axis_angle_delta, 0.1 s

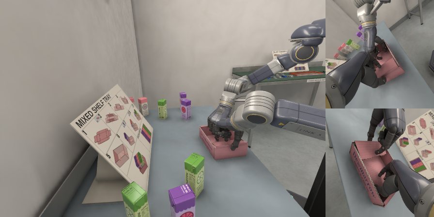R 529 -18 897, 0 0 -100, 77 64 1, 17, tips 15 24 124, 15 69 125, 7 43 74, -10 40 66, -21 39 60. L 535 91 939, 1 -10 -99, -10 99 -10, 21, tips 15 -21 125, 15 -70 125, 6 -43 74, -10 -41 66, -21 -39 60. Base. Camera 774 584 1293, 1 -93 -37, -100 2 -7

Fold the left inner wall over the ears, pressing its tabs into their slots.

right position: -0.1 -0.1 -1.5; rotation: -0.66 0.75 -0.06 0.7; gripper: 2.9; thumb: 0.1 -0.8 0.1; index: -0.2 1.0 0.1; middle: 0.0 0.0 0.0; ring: 0.0 0.0 0.0; little: 0.0 0.0 0.0
left position: 0.1 0.0 -0.2; rotation: -0.99 0.11 0.00 0.5; gripper: 0.5; thumb: 0.0 -0.5 0.0; index: 0.1 0.1 0.0; middle: 0.0 0.0 0.0; ring: 0.0 0.0 0.0; little: 0.0 0.0 -0.1
base: 0.0 0.0 0.0
